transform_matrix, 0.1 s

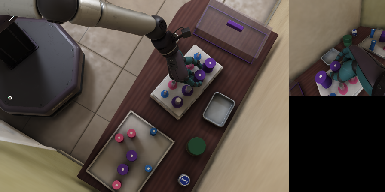R 681 437 119, 52 52 -68, 71 -71 0, 28, tips 15 17 124, 15 76 125, 6 43 74, -10 40 64, -22 40 57. Base. Camera 785 86 1463, -13 12 -98, 67 75 0
matrix: 0.481 0.708 0.517 0.681 0.480 -0.707 0.520 0.437 0.733 -0.002 -0.680 0.119; gripper: 0.028; thumb: 0.015 0.017 0.124; index: 0.015 0.076 0.125; middle: 0.006 0.043 0.074; ring: -0.010 0.040 0.064; little: -0.022 0.040 0.057
base: 0.000 0.000 0.000

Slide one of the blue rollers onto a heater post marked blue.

matrix: 0.490 0.695 0.526 0.682 0.472 -0.719 0.510 0.421 0.732 -0.002 -0.681 0.136; thumb: 0.015 0.016 0.124; index: 0.015 0.077 0.125; ring: -0.010 0.040 0.066; little: -0.022 0.040 0.059
